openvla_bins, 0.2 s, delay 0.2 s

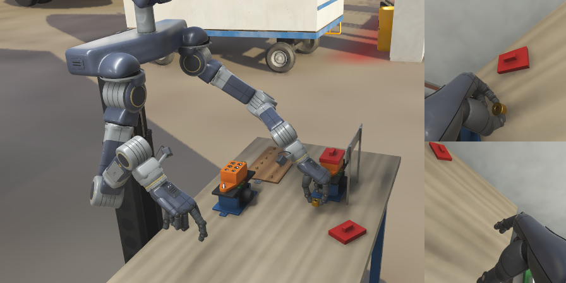R -72 226 1146, 7 91 40, 88 13 -45, 95, tips 15 -8 124, 23 102 126, 6 102 126, -10 40 66, -21 39 59. L 335 189 1432, 7 91 40, -88 -13 45, 10, tips 15 -28 124, 15 -62 126, 7 -44 68, -10 -40 60, -21 -40 55. Base. Camera 1668, -7 -91 -40

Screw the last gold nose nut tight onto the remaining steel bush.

128 128 128 128 128 128 252 128 128 128 128 128 128 128 128 128 128 128 128 128 128 128 93 115 127 128 128 128 0 128 129 129 128 129 128 128 128 126 128 127 127 128 127 127 128 128 128
